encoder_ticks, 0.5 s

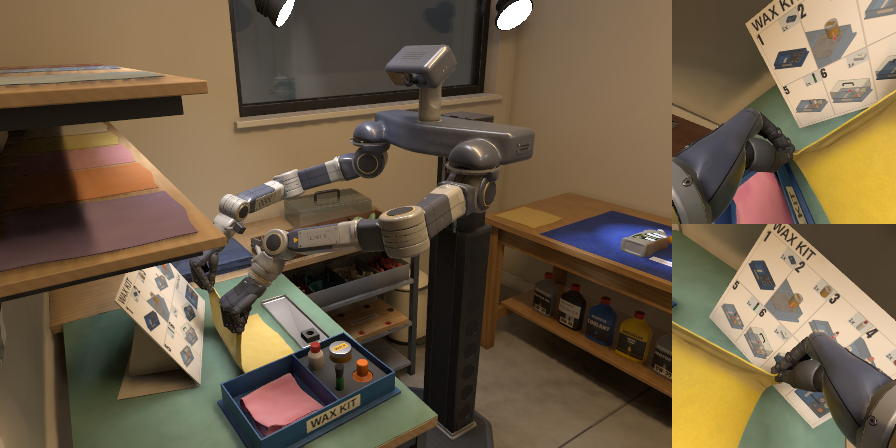R joints 45 71 -83 74 57 -55 34, 640 -224 944, 0 14 -99, 100 0 0, 0, tips 16 44 125, 27 48 125, 5 49 126, -10 43 56, -22 41 51. L joints 14 86 -103 65 61 -51 64, 646 18 943, -1 -9 -100, -100 7 0, 0, tips 15 -41 125, 22 -48 125, 7 -47 126, -10 -43 56, -22 -42 51. Torso joints 615. Base. Camera 955 988 1576, -49 -80 -35, -85 53 -3
2560,2860,1098,2892,2699,1421,2440,0,16,44,125,27,48,125,5,49,126,-10,43,56,-22,41,51,2206,3029,876,2792,2741,1468,2777,0,15,-41,125,22,-48,125,7,-47,126,-10,-43,56,-22,-42,51,615,0,0,2048

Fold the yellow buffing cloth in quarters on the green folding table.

2635,2816,1051,3002,2605,1460,2508,0,18,74,112,19,35,119,5,36,118,-10,43,56,-21,41,51,2248,3027,832,2919,2621,1468,2924,0,18,-66,114,20,-37,121,5,-36,119,-11,-42,56,-21,-41,51,615,0,0,2048
